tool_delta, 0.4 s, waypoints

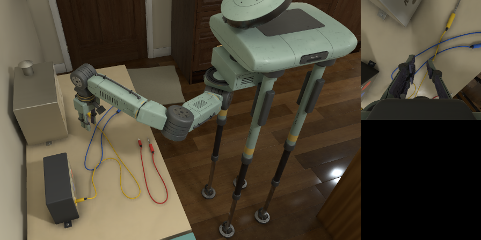R -337 893 912, -10 99 8, 57 -1 82, 28. Base. Camera 1859, 2 69 72, 100 -3 0

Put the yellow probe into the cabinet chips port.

R589583526494503538499 B500500500
